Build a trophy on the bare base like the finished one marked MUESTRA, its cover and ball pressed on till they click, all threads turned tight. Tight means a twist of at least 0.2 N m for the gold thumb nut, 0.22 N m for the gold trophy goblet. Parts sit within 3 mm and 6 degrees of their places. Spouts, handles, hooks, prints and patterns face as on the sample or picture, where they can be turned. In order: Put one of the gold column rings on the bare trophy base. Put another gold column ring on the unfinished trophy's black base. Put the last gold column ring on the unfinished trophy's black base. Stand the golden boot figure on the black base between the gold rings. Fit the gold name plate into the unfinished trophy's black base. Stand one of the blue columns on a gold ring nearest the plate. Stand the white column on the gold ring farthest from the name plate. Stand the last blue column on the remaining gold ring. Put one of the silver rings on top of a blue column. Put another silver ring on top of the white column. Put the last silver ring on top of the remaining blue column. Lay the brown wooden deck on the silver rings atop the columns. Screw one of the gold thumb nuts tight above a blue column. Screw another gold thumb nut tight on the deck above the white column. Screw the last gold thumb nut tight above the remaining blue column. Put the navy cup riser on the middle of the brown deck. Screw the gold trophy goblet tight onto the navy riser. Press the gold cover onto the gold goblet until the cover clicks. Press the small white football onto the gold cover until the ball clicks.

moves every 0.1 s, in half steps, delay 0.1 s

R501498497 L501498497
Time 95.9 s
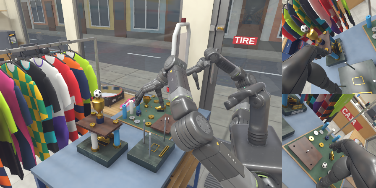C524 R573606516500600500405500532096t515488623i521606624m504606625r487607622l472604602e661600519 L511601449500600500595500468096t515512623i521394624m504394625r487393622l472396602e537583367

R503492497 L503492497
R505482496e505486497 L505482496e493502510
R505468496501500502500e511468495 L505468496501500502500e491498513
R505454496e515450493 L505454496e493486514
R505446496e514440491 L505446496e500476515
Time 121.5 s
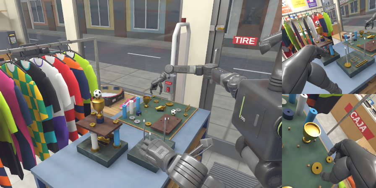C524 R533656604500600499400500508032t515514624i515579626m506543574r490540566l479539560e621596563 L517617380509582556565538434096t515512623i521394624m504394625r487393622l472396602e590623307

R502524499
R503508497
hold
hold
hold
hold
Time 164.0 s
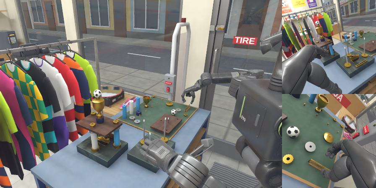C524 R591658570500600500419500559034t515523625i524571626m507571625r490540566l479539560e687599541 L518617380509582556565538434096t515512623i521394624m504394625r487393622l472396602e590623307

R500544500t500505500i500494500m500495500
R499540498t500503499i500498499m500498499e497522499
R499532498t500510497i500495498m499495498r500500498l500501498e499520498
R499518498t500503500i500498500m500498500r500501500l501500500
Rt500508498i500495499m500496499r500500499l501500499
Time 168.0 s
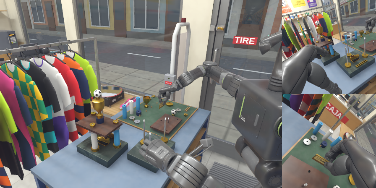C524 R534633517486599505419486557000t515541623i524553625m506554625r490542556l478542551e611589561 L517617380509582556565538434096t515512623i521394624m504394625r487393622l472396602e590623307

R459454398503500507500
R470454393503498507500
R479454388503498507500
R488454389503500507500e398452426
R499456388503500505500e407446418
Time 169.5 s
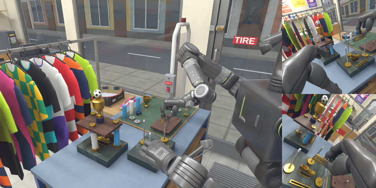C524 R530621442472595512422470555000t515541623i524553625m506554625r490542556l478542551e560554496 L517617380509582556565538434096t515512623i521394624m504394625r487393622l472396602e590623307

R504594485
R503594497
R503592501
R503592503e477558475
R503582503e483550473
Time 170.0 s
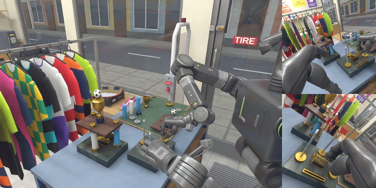C524 R530644440471595512422469555000t515541623i524553625m506554625r490542556l478542551e553569488 L517617380509582556565538434096t515512623i521394624m504394625r487393622l472396602e590623307

R503562503
R501536502t507542472r500501500
hold
hold
hold
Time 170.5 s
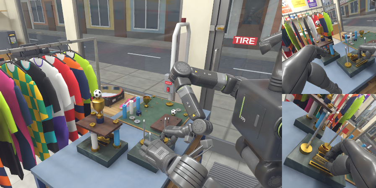C524 R530654440471595512422469555000t515541623i524553625m506554625r490543556l478542551e551574485 L517617380509582556565538434096t515512623i521394624m504394625r487393622l472396602e590623307

hold
hold
R503498503
R507496506
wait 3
R503506501501500502500
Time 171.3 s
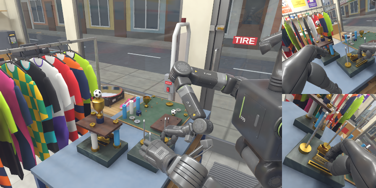C524 R531653441471595512422469555000t515541623i524553625m506554625r490543556l478542551e551574485 L517617380509582556565538434096t515512623i521394624m504394625r487393622l472396602e590623307

R504512500499500503500
R504514500
R505510502
hold
R506502504
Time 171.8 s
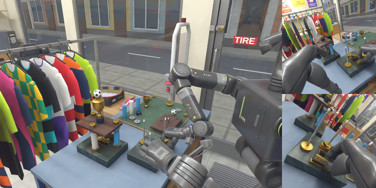C524 R531656440469595511423468555000t515541623i524553625m506554625r490543556l478542551e551576484 L517617380509582556565538434096t515512623i521394624m504394625r487393622l472396602e590623307

R506500504
R506502504
R501500506494500492500
R498500510487500482500
R492500510487500473500
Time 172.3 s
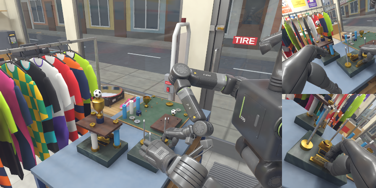C524 R532657441475596508421475556000t515541623i524553625m506554625r490543556l478542551e551576488 L517617380509582556565538434096t515512623i521394624m504394625r487393622l472396602e590623307

R491502509491498471500
R493506503496498478500e505494520
R496508502501500488500e501498497
hold
R503500501502500499500
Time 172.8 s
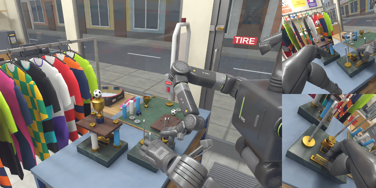C524 R530658441490599505418488556000t515541623i524553625m506554625r490543556l478542551e552575493 L517617380509582556565538434096t515512623i521394624m504394625r487393622l472396602e590623307

Ri494475486m498477485
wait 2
Rt503523489i497487494m499488493
Rt499500500i501500500m499500500
Rt500499500i500501500m499501500
Rt500499500i500501500m499501500
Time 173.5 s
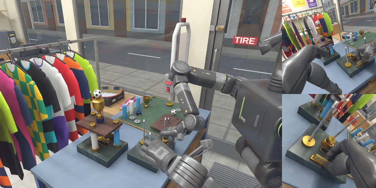C524 R531658441490599506418488556000t515539624i524555625m507555625r490543556l478542551e552575493 L517617380509582556565538434096t515512623i521394624m504394625r487393622l472396602e590623307

Rt500499500i499502500m500502500
R501498502t500498500i500502500m500502500
R501482502t500491500i500509500m500509500r500498503l501498502
R501462502t500486500i500513500m500513500r500497504l500499503
R503432501t500484500i500515500m500514500r500498506l500498506
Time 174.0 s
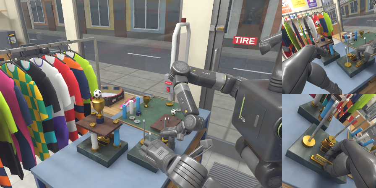C524 R530657441490599506418488556014t515533624i524561625m506562625r490542558l478541552e552574494 L517617380509582556565538434096t515512623i521394624m504394625r487393622l472396602e590623307

R502408504m500509500l500499504
R498390510r500499503e527434529
R492388521r500500502l501500502e533434538
R477406546499500498500r500500502e537448556
R462430570r500500502l500500502
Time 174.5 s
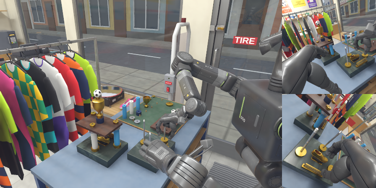C524 R529634443489599505418488556039t515520624i524574625m506573625r490540564l479539558e559560502 L517617380509582556565538434096t515512623i521394624m504394625r487393622l472396602e590623307

R448462592498502496500r500500502
R443490601
R441508606498500496500
R444516603e534522573
R442516604499500498500
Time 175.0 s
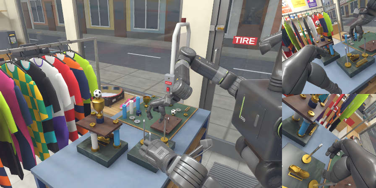C524 R516629466493600504418492556039t515520624i524574625m506573625r490540566l478540559e567563523 L517617380509582556565538434096t515512623i521394624m504394625r487393622l472396602e590623307

R443514601499502498500
R443514601
R444516603499500498500
R444516603497500499500e527522540
R444514603497500499500e523516531
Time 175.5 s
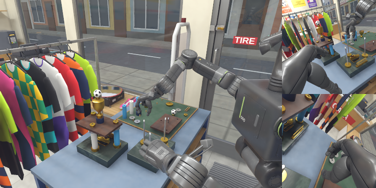C524 R502633490495600503418494556039t515520624i524574625m506573625r490540566l478540559e575569536 L517617380509582556565538434096t515512623i521394624m504394625r487393622l472396602e590623307

R443514601499500498500
R443514601499500498500
R443516601499502498500
R443514601497502499500
R444514599499500498500e489518496
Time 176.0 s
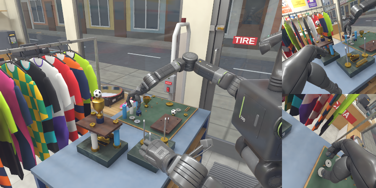C524 R487637515498600502418497557039t515520624i524574625m506573625r490540566l478540559e577575540 L517617380509582556565538434096t515512623i521394624m504394625r487393622l472396602e590623307

R445514600499500498500
R446514593499500498500
R451516584
R463516559
R479516536500500500500
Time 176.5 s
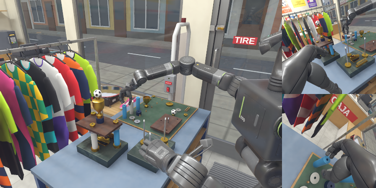C524 R474642538500600500418500557039t515520624i524574625m506573625r490540566l478540559e572581537 L517617380509582556565538434096t515512623i521394624m504394625r487393622l472396602e590623307

R491510515
hold
hold
hold
hold
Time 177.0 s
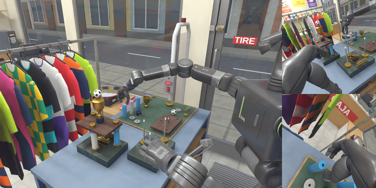C524 R472644542500600500418500557039t515520624i524574625m506573625r490540566l478540559e571582536 L517617380509582556565538434096t515512623i521394624m504394625r487393622l472396602e590623307

hold
hold
R503498497
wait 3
R504512498
R505528497
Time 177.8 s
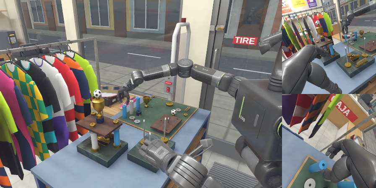C524 R472644541500600500418500557039t515520624i524574625m506573625r490540566l478540559e571583536 L517617380509582556565538434096t515512623i521394624m504394625r487393622l472396602e590623307

R506538499
R504532500
R504520500
hold
hold
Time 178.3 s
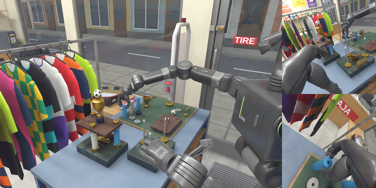C524 R473651541500600500418500557039t515520624i524574625m506573625r490540566l478540559e571586536 L517617380509582556565538434096t515512623i521394624m504394625r487393622l472396602e590623307

hold
Rt500505501i500495500m500495500
Rt500510501i500489500m500489500
Rt500511500i500488500m500488500
Rt501503499i500498499m500499499
Rt501509497i499497498m500498498r500501498l501500499
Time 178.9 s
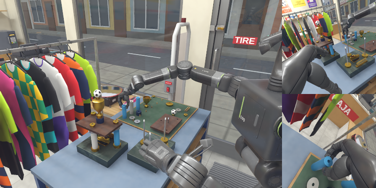C524 R473651541500600500418500557023t514526625i524565626m506563626r490540566l478540559e571586536 L517617380509582556565538434096t515512623i521394624m504394625r487393622l472396602e590623307

Rt502517495i499493497m500495497r500500497l501500497
Rt502519494i499490497m500492497r500500497
Rt502517495r500500497l501500498
Rt501511498i499492499m499495499r500500497l501500498
Rr500500497l500500498
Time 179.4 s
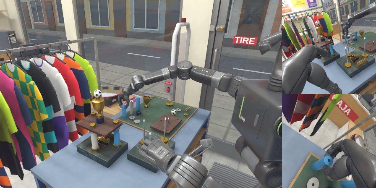C524 R473651541500600500418500557021t515529624i524566625m507564624r490540562l479540556e571586536 L517617380509582556565538434096t515512623i521394624m504394625r487393622l472396602e590623307

Rt501511497r500500497l500500498
R502494499m500496498r500500497l500500498
R502480499e498486496
R502458499r500501498l500501498
R502424499
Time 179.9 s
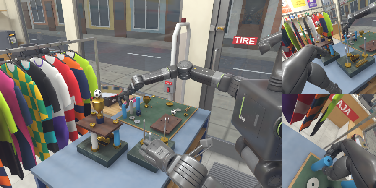C524 R473650541500600500418500557021t515529624i524566626m506563624r491540558l479540553e571583536 L517617380509582556565538434096t515512623i521394624m504394625r487393622l472396602e590623307

R505400496
R509386481500496500500t501513496i498492497r499501499l500501499
R516390459500490500500t501515496i498491497m500495498e516448501
R526412428500484500500t501517495i498490497m500494498r499501499
R535436404500478500500m500493497r500502499
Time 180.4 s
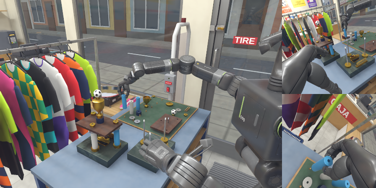C524 R475626536500600500416500554021t515529624i523566625m506563624r490541556l478541551e575573537 L517617380509582556565538434096t515512623i521394624m504394625r487393622l472396602e590623307

R539456389499476498500t502517495
R539462389499474498500
R540462387499474498500e506474495
R540460387500474500500e505470491
R541460384498474501500t501514496i499491497m500495498e500470487
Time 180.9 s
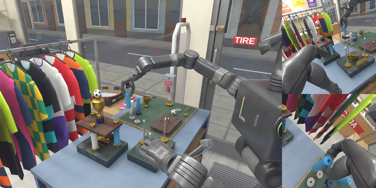C524 R483616510500600500406500535021t515529624i523566625m506563624r490543556l478542551e577567538 L517617380509582556565538434096t515512623i521394624m504394625r487393622l472396602e590623307

R542462386500472500500t502516495i499490497m500494498e497476484
R542462386499472498500t501514496i499491497m500495498e492474477
R540462387499474498500t501511497i499493498m500496499e487474473
R540460387498474501500e486472469
R542462386500474500500e484474466
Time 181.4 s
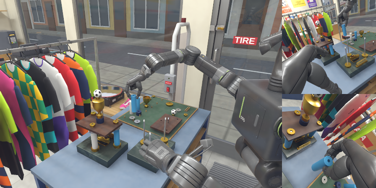C524 R493607482500600500401500514021t514529624i524566625m506563624r490543556l478542551e576560532 L517617380509582556565538434096t515512623i521394624m504394625r487393622l472396602e590623307

R541462389500474500500t501512497m500495498e483472459
R540460387499472498500t501515496i499491498e482472456
R539462389497472499500t502516495m500493497e480474452
R539462389498474501500t502517495i499490497e481474449
R541462389500474500500t502519495i498488497m499492497e480474443
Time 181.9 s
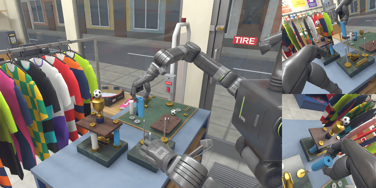C524 R502598455500600500400500491021t515529624i524566625m507563624r490543556l478542551e571553522 L517617380509582556565538434096t515512623i521394624m504394625r487393622l472396602e590623307

R542466390500474500500e481476440
R534494407500478500500
R527524426498482501500
R515544462
R508540488
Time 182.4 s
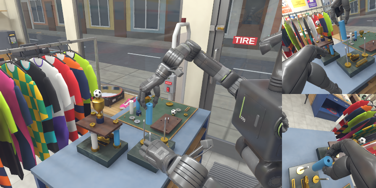C524 R510597431500600501404500473020t515529624i524565626m506563624r490543556l478542551e567552511 L517617380509582556565538434096t515512623i521394624m504394625r487393622l472396602e590623307

R503526503t501513496i499492497m500495498
hold
R503500503
hold
hold
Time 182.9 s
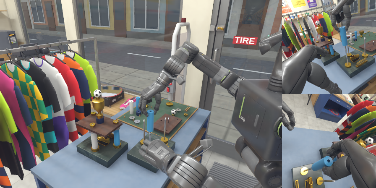C524 R511602431500600500404500473021t514528624i524565625m506563624r490543556l478542551e566553511 L517617380509582556565538434096t515512623i521394624m504394625r487393622l472396602e590623307

hold
hold
R501498506
hold
hold
hold
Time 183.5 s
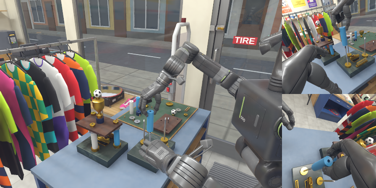C524 R510602431500600500404500473021t514528624i524565625m506563624r490543556l478542551e566553511 L517617380509582556565538434096t515512623i521394624m504394625r487393622l472396602e590623307

R503504505497500499500
R503512507493500499500
R503516507
R503514505
R503510501
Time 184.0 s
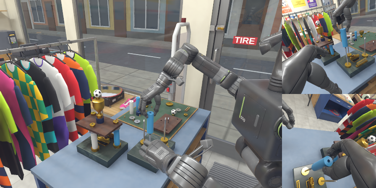C524 R510605432500600497404499473021t514528624i524565625m506563624r490543556l478542551e566555514 L517617380509582556565538434096t515512623i521394624m504394625r487393622l472396602e590623307

R503508501
hold
hold
hold
R503510503e499500498
R503524501e497504499
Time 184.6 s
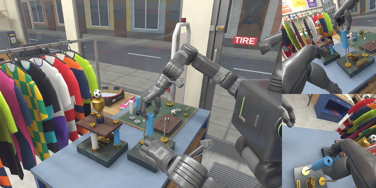C524 R510606432500600497404499473021t514528624i524565625m506563624r490543556l478542551e565556514 L517617380509582556565538434096t515512623i521394624m504394625r487393622l472396602e590623307

R503536501e494512501
R502544504e492516502
R502548504
R502552504
R503558503
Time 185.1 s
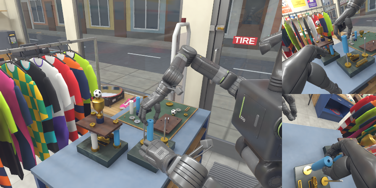C524 R510617432500600497404499473021t514528624i524565625m506563624r490543556l478542551e563560514 L517617380509582556565538434096t515512623i521394624m504394625r487393622l472396602e590623307

R503560503
R502562504
R501560502e488526499
R501554502i498491498e489522494
R502546504t501516496i498490498m500494498e491518495
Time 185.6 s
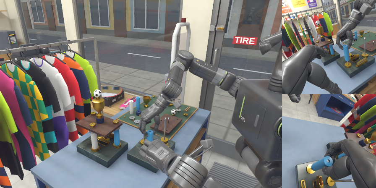C524 R511632432500600497404500473021t515528624i524565625m506563624r490543556l478542551e560566513 L517617380509582556565538434096t515512623i521394624m504394625r487393622l472396602e590623307

R502536504t501513497i499492498m500495498
R502528504
R502516504t501515496i499491497
Rt500514496i499492497
Rt501515496
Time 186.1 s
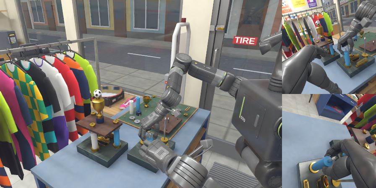C524 R511639432500600497404499472021t515528624i524565625m506562624r490543556l478542551e559569513 L517617380509582556565538434096t515512623i521394624m504394625r487393622l472396602e590623307

Rt501517495i498491498m500494498
Rt501519494i498490497m500493497
Rt500509498i499495499m500497499
Rt500499500i501500500m499500500
Rt500499500i500501500m500501500
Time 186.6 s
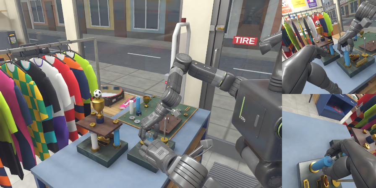C524 R511639432500600497404499473022t515527624i524565625m506563624r490543556l478542551e559569513 L517617380509582556565538434096t515512623i521394624m504394625r487393622l472396602e590623307

Rt500499500i500502500m500502500
Rt500498500i500502500m500503500
R503498501t500497500i500503500m500503500
R503488501t500493500i500507500m500508501r500498504l500499503
R503472501t500495500i500505500m500508501r500499504
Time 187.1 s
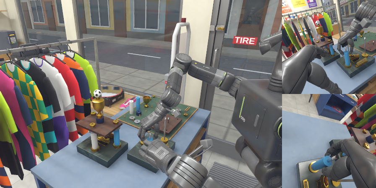C524 R510639432500600497404500473031t515523624i524570625m506568625r490542557l478541552e559569513 L517617380509582556565538434096t515512623i521394624m504394625r487393622l472396602e590623307

R503442501r500498507l501498506
R502414504
R497400521r500500503l500500503e527454516
R491408553r500500502l500500502
R484436585500502500500r500500502l500500502
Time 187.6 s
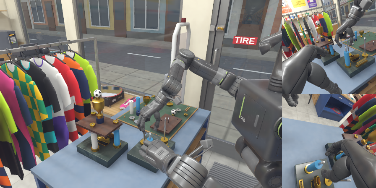C524 R509621436500600497404499473039t515520624i524573625m506573625r490541564l478540558e564561517 L517617380509582556565538434096t515512623i521394624m504394625r487393622l472396602e590623307

R481478608500504500500
R478510618502506499500r500500501e538522573
R477524621e539530570
R477524621502504499500e542530567
R478526620500504500500e544532561
